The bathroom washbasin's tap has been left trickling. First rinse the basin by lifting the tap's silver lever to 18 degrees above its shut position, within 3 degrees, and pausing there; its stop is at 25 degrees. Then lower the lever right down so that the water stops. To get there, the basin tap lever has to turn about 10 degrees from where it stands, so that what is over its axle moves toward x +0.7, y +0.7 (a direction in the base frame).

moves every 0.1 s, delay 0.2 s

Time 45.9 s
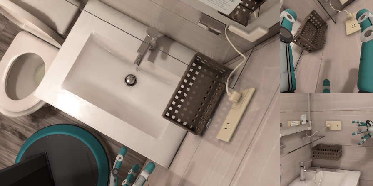C585 R509657211560529574577501437158t500410647i585472647m553573647r447573647l415472647e449539162

R499499499
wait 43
R499500500
R497502505t500504500i496501500m498497500r502497500l504501500
R494504513499499501500t500507500i493502500m496494500r504494500l507502500
R488510527497497502500t500510500i491503500m494492500r506492500l509503500
R485514539496496502500t500510500i490503500m494491500r506491500l510503500
R483517545496496502500t500509500i490503500m494491500r506491500l510503500
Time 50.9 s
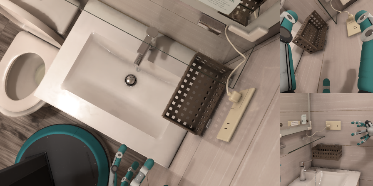C585 R507659215559531574578501437153t500415647i580474647m550568647r450568647l420474647e450540167

R484517545496497502500t500506500i490504500m494491500r506491500l510504500
R485517544496497502500t500505500i490504500m493491500r507491500l510504500
R486517544497496502500t500505500i490504500m493491500r507491500l510504500
R487519545497496503500t500507500i490503500m493491500r507491500l510503500
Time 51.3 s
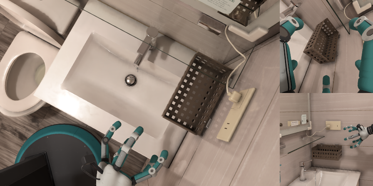C585 R500668237554538575582500442126t500427647i567478647m541556647r459556647l433478647e450544182

R489519545496496503500t500508500i489503500m493491500r507491500l511503500
R490519544496496502500t500508500i489503500m493491500r507491500l511503500
R491520544496496502500t500508500i489503500m493491500r507491500l511503500
R494521544496496502500t500509500i489504500m493490500r507490500l511504500
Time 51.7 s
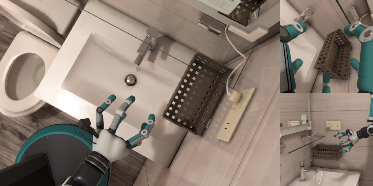C585 R495676254548543576585500447106t500434647i556482647m534547647r466547647l444482647e448549197

R496521544496496503500t500509500i489504500m493490500r507490500l511504500
R499522543496496503500t500509500i489504500m493490500r507490500l511504500
R502523542496496502500t500509500i494502500m497495500r503495500l506502500
R506522537497497502500t500510500i494502500m497495500r503495500l506502500
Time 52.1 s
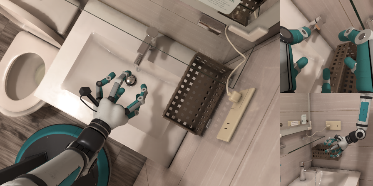C585 R493686274542550576587500451081t500445647i544486647m526536647r474536647l456486647e446557209

R507518531497497502500t500511500i496501500l504501500
R506512521i498500499m499499499r501499499l502500499
R504507511499499501500t500507497i488504496m493491496r507491496l512504496
R502503503t500502500i499500500m499500500r501500500l501500500
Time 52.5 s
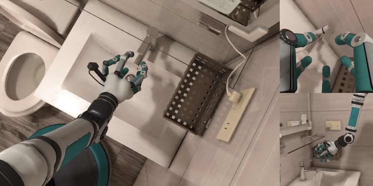C585 R495696291537555575590500456062t500458647i537488647m523531647r477531647l463488647e447566216

Rt500502500i499500500m499499500r501499500l501500500
Rt500509498i492503497m495493497r505493497l508503497
Rt500502501i503499501m502502501r498502501l497499501
Rt500500501
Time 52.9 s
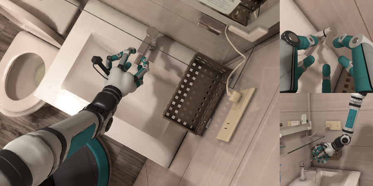C585 R496697292536555575590500456054t500463646i532489646m520527646r480527646l468489646e447568216

hold
R499498498t500498500
R499497498i501500500l499500500
hold
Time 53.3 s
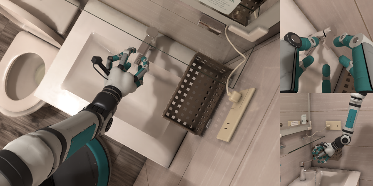C585 R496697292536555575590500456057t500463647i535488647m522529647r478529647l465488647e447567216

hold
hold
hold
hold
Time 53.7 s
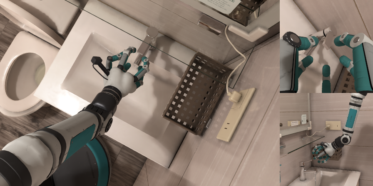C585 R496696292536555575590500456059t500462647i536489647m522530647r478530647l464489647e447567216

hold
hold
hold
hold
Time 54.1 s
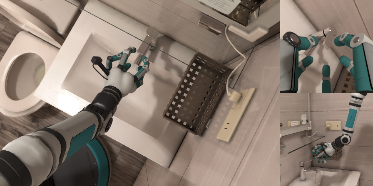C585 R496696292536555575590500456059t500462647i536489647m522530647r478530647l464489647e447567216

hold
hold
hold
hold
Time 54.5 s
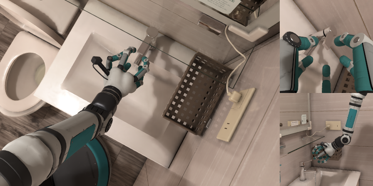C585 R496696292536555575590500456059t500462647i536489647m522530647r478530647l464489647e447567216

R501502501t500501500i499500500m499499500r501499500l501500500
R503506505t500505500i495501500m497496500r503496500l505501500
R506511511t500508500i492503500m495493500r505493500l508503500
R509514516t500510500i490503500m497496500r503496500l510503500
